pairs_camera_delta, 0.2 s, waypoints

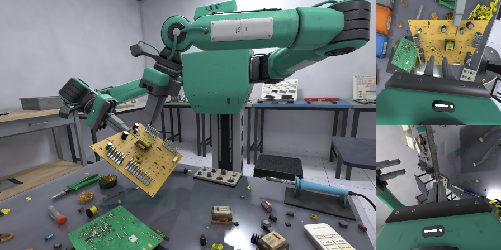R -196 18 588, 80 59 -10, -53 77 35, 2. L -96 -20 493, -36 88 30, 41 -14 90, 20. Base. Camera 333, -5 -98 -21

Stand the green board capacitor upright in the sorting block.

R: position x=+0 y=-1 z=+0 rotation rx=-0.3 ry=+0.1 rz=-0.4 grip=-2 | L: position x=-39 y=+6 z=-31 rotation rx=+1.1 ry=+0.9 rz=+7.4 | base forward=+0 left=+0 turn_left=+0.0
